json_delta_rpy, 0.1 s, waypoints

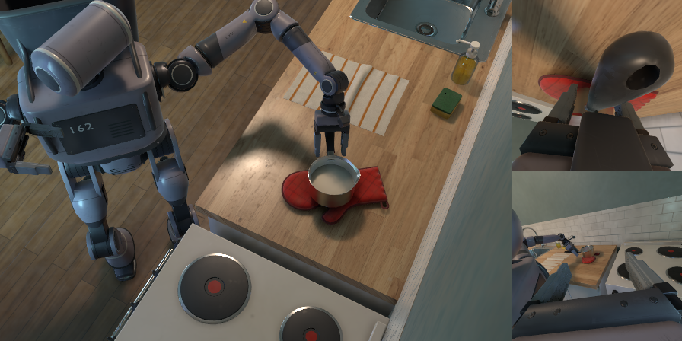R 297 -99 339, 36 93 -7, 93 -36 -1, 94. L 322 617 65, 46 -13 -88, 26 97 -1, 66. Camera 1129 151 1362, -52 15 -84, 29 96 -1

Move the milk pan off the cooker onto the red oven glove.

{"right": {"position": {"x": 0.1, "y": 0.0, "z": 0.1}}, "left": {"position": {"x": -5.8, "y": -0.1, "z": 22.0}, "rotation": {"roll": 0.0, "pitch": 0.2, "yaw": 0.0}}}
